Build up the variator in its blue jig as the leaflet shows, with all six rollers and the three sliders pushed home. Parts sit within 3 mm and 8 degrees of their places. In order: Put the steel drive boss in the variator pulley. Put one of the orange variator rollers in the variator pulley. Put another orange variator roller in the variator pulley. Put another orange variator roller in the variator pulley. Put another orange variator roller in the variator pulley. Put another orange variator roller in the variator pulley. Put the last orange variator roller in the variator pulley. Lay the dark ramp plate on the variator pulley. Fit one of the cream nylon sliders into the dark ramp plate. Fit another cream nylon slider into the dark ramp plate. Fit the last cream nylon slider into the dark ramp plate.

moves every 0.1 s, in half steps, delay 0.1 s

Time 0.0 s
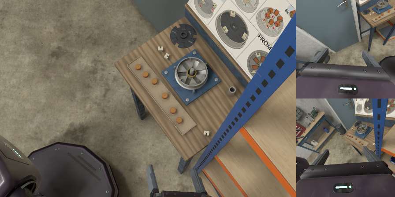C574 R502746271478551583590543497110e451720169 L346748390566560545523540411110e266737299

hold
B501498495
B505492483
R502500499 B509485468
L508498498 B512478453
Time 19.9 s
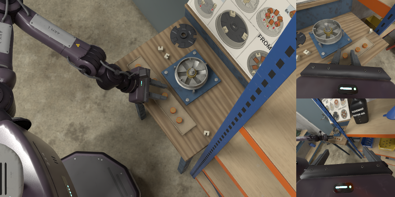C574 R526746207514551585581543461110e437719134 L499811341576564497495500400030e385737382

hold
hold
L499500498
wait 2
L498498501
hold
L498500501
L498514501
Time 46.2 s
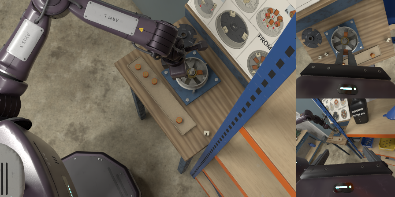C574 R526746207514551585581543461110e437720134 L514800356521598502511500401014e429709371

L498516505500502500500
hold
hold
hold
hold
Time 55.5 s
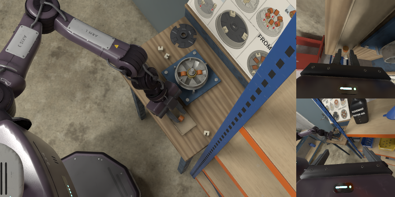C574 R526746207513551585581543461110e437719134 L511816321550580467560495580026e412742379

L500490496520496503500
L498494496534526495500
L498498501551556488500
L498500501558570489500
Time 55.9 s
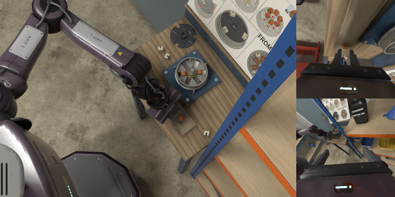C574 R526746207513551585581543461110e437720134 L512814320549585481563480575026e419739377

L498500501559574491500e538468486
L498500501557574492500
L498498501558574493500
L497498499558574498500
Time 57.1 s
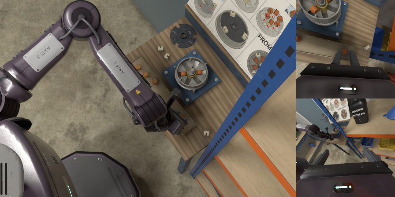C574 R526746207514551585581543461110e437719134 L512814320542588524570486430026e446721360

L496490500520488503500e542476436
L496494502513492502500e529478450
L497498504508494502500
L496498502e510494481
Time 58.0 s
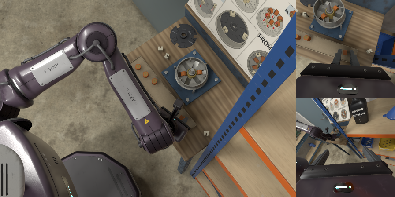C574 R526746207513551585581543461110e437720134 L512812320535583543578500437026e457715345

L499524503502504499500e508492482
L498522501e507498485
L497518499
L498516501
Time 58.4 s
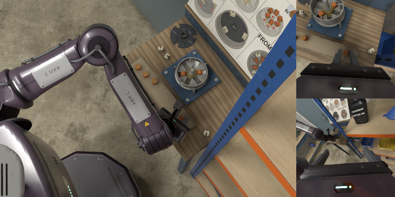C574 R526746207514551585581543461110e437720134 L512816320536583543576500435026e458714342

L498512501498500501481
L498508501
hold
hold
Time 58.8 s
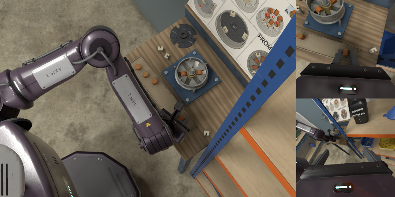C574 R526746207513551585581543461110e437720134 L512819320535583542576500436026e458716342

hold
hold
hold
hold
L499470510498498501500
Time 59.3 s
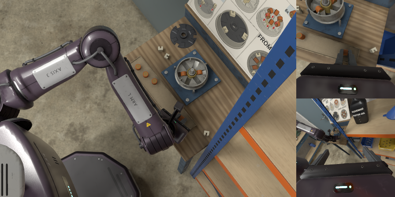C574 R526746207514551585581543461110e437720134 L512819320535583542576500435014e458717342

L501444522495496503500
L507442551486488508500
L513454577478482514500
L516460592473480517500
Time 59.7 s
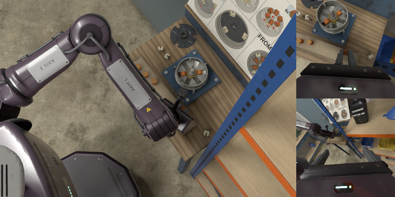C574 R526746207513551585581543461110e437720134 L514809328529588538580499441014e454711348

L515462590473482517500
L514464579476484515500
L510472565482484512500
L507494542489490508500
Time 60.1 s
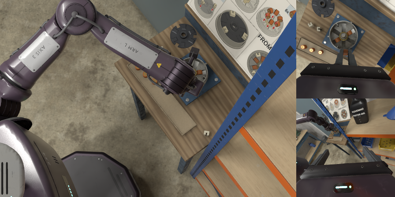C574 R526746207514551585581543461110e437720134 L517801347513596523588499452014e445709359

L504514523493496504500e509510495
L499514510498498501500e506504494
hold
hold
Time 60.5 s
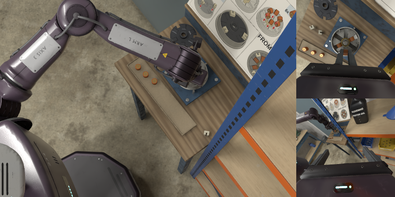C574 R526746207514551585581543461110e437720134 L518803351509598519590500456014e445710359

hold
L498500501
L498500501
hold
hold
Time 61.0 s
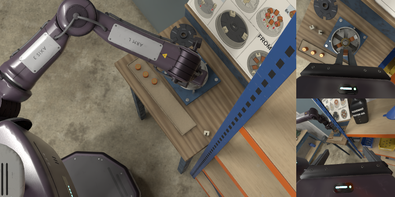C574 R526746207513551585581543461110e437720134 L518803351510598519590500456014e445710359

L498508501500498500500
L498520501500496500500
L497526499500496500500
L497524499
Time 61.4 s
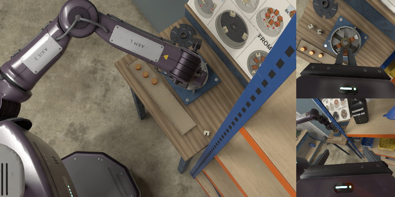C574 R526746207514551585581543461110e437720134 L518806351509598519590500457014e446711358

L498522501
L498520501
L496512502
hold
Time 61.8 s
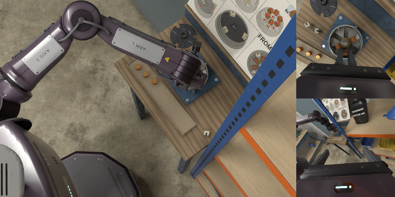C574 R526746207514551585582543461110e437720134 L519810351509598520591500458014e447714358

L496512502498500501500
hold
L496508502
L496490500
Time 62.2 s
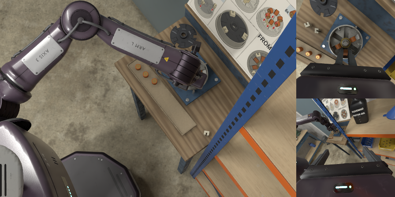C574 R526746207514551585581543461110e437720134 L519810351510598519591499458014e447714358

L496470500
L498462501
L496468500
L496482500
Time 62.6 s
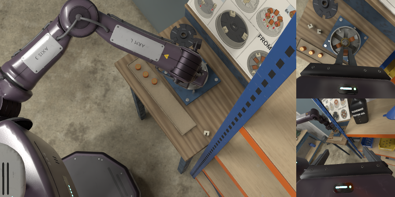C574 R526746207513551585581543461110e437720134 L519805351509598519591500458014e446712358

L497492499
hold
hold
hold
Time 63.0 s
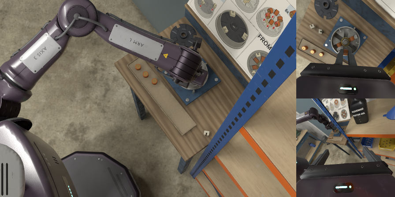C574 R526746207513551585581543461110e437720134 L519803351509598519591500458014e445711358

hold
hold
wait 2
L496510502
L496520502
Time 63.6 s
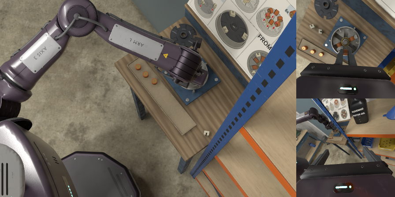C574 R526746207514551585581543461110e437720134 L519803351509598519591500458014e445711358

L496526502500498500500
L498524501
L498524501
L498520501
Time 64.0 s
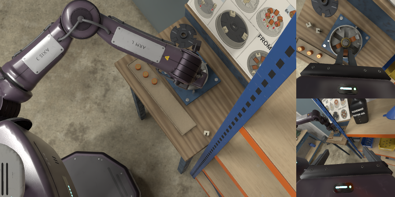C574 R526746207513551585581543461110e437720134 L519809351509598519591500459014e446714358

L496512502
hold
hold
L496490502
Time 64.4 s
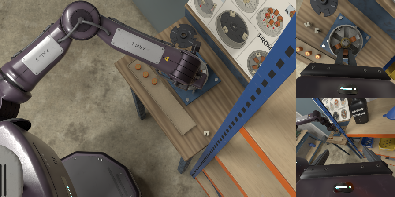C574 R526746207514551585582543461110e437720134 L519810351509598519591499459014e447715358

L496470502
L496462502
L495466498e498478496
L495482498
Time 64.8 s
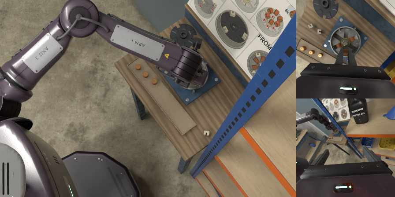C574 R526746207513551585581543461110e437720134 L519805352509598519591500459014e446712359

hold
hold
hold
hold
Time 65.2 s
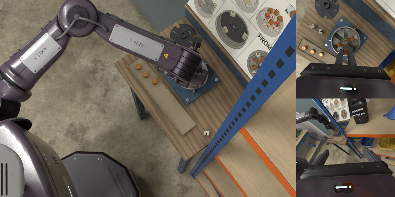C574 R526746207513551585581543461110e437719134 L519803351509598519591500459014e446710358

hold
hold
hold
hold
L495474498500506500500
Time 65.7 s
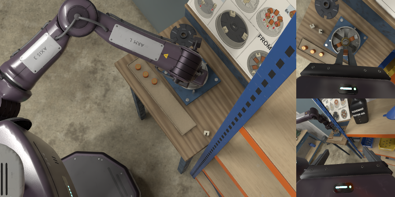C574 R526746207514551585581543461110e437719134 L518803351509598519591500459014e446710358

L489454497501514497500
L483464493501522497500
L476490490501530497500
L475508488503534496500
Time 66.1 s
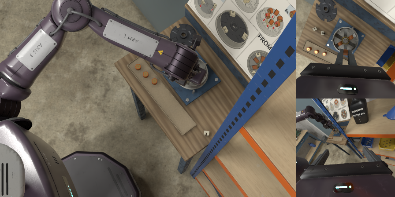C574 R526746207513551585581543461110e437719134 L517797350512598519586499450014e442706361

L475518488503536496500
L477520487503536496500
L477520487502534495500
L475520488502534495500
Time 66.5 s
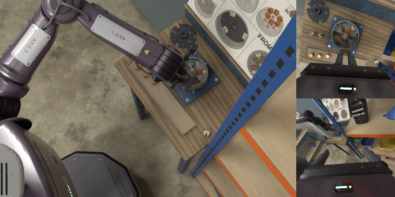C574 R526746207513551585581543461110e437719134 L512800347519597517569499428014e436706365

L475520488503536496500e478498514
L474520487503536496500
L476518486501534497500
L476520486500534496500
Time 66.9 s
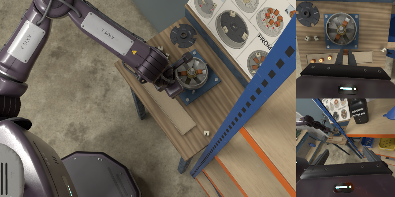C574 R526746207514551585581543461110e437720134 L507805344526596512547498412014e431706369

L474520487502536495500
L474520487503536496500
L474520487503534496500e479518516
L477526487503530496500e478530519
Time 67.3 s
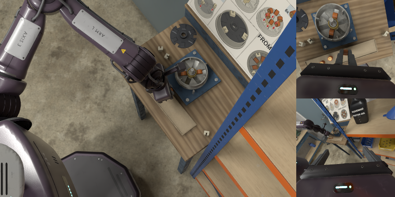C574 R526746207513551585581543461110e437719134 L502810341531595506522499402014e425708373

L481530490501524497500
L485532493499516498500
L487530498499508498500
L493516499
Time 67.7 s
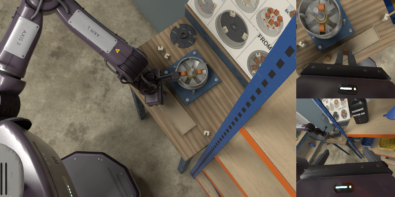C574 R526746207513551585581543461110e437719134 L498816339534594501503500400014e422714376

L496504500
hold
hold
L498500501502500499520
hold
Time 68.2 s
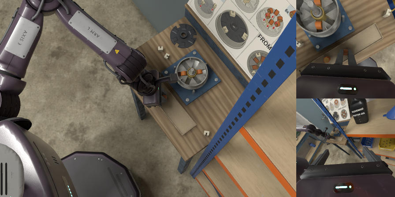C574 R526746207513551585581543461110e437719134 L498819338534594500502499400014e421715376

hold
hold
hold
hold
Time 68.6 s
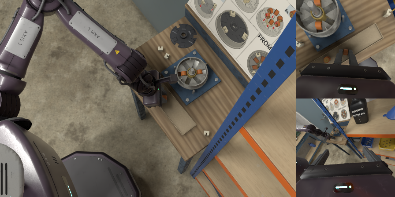C574 R526746207513551585581543461110e437719134 L498819338534594501502500400026e422715376

hold
hold
L498486501
L497474499
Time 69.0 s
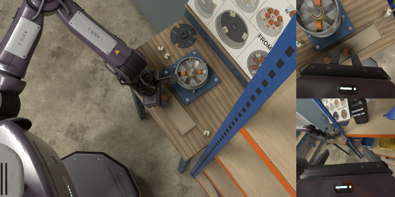C574 R526746207514551585581543461110e437719134 L498818338534594501502500400034e422715376

L497464499500500491500
L497462499499500482492
L496472502499500478500
L496490502501500477500
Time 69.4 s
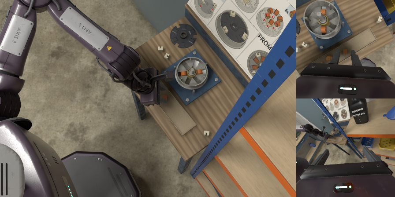C574 R526746207513551585581543461110e437719134 L498811338543590501502500400034e416713378

L498506501501500481500e466528514
L497514499500500488500
L498508501499500494500
hold
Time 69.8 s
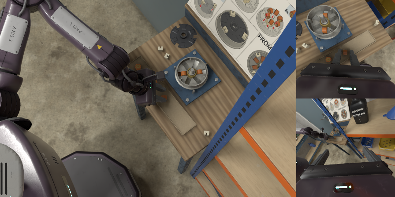C574 R526746207514551585581543461110e437720134 L498812338553585501502500400026e409718381

hold
L497500499
hold
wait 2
L498510501
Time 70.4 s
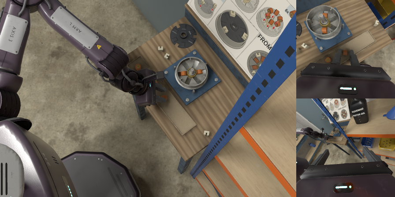C574 R526746207513551585581543461110e437720134 L498812338553585501502500400026e409718381

L497522499
L497524499
L498520501
L496516502
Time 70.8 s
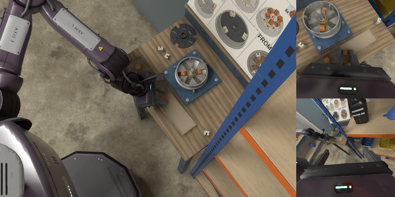C574 R526746207514551585581543461110e437720134 L498816338553585501502500400026e410720381

L496512500500502500481
L497506499
L498502501
L498500501
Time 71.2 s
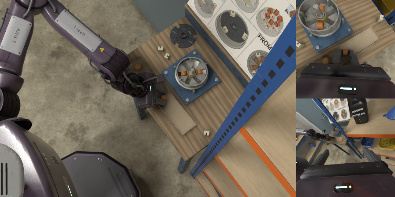C574 R526746207513551585581543461110e437720134 L498819338553585500501500400022e411721381

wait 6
L498502501
hold
hold
hold
L501472502500502500500
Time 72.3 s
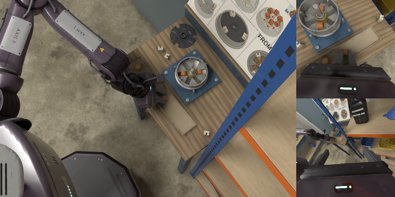C574 R526746207513551585581543461110e437720134 L498819338553585500501500400014e411721381

L506444503501508502500
L518438508503520505500
L527448512505530509500
L534464516506534511500
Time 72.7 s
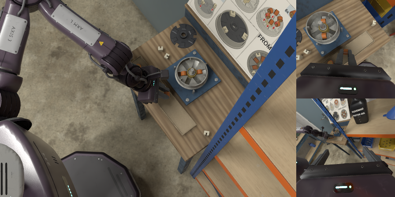C574 R526746207513551585581543461110e437720134 L500810339552586497493501400014e409717381

L535476515506536511500
L534482516506536511500
L532482517505534509500
L531482515505534509500
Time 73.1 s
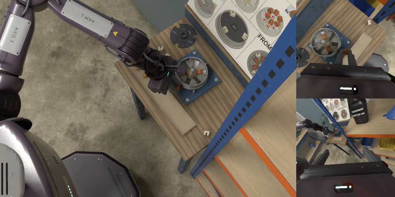C574 R526746207514551585581543461110e437720134 L509804343541590487463503407014e415712378

L529480516506534511500
L532480517506534511500
L532482517506536511500
L532484517505536509500
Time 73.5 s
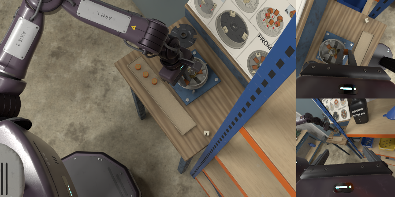C574 R526746207514551585581543461110e437720134 L516800346529594481439503420014e425708373

L530486518505534509500
L528500519505530509500
L527512515506524506500e558514459
L517524511504514503500e541528475
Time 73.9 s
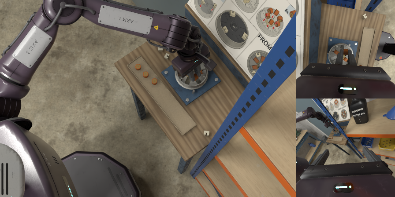C574 R526746207514551585581543461110e437720134 L524799350517596479422500438014e437706364

L508528507501506502500e527522483
L502520504500502500500e517514489
hold
hold
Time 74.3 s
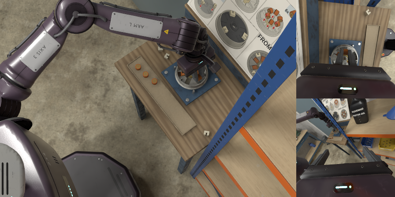C574 R526746207513551585581543461110e437719134 L526804351515597479418500442014e443710361

hold
hold
L496508502
L495520503
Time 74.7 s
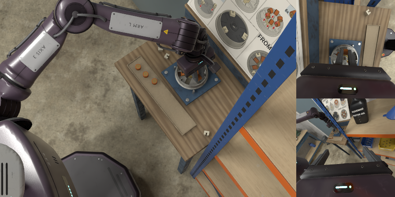C574 R526746207514551585581543461110e437719134 L526804351515597479419500442014e443710361

L495524503
L496524502
L498524501
L498520501
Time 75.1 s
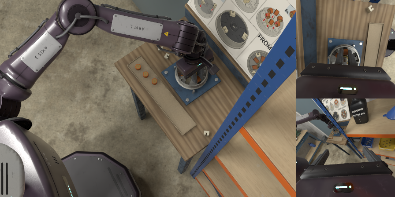C574 R526746207514551585581543461110e437719134 L526809351515597479419500442014e443713361

L496512500
hold
L497498499
L497498499
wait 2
